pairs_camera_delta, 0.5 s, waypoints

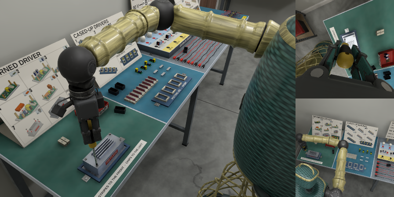R -170 101 685, -2 79 62, -40 -57 72, 31. Base. Camera 726, 3 -78 -62

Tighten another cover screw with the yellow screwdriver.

position x=-1 y=+3 z=+1 rotation rx=-1.2 ry=+37.6 rz=+30.0 grip=-5 | base forward=+0 left=+0 turn_left=+0.0
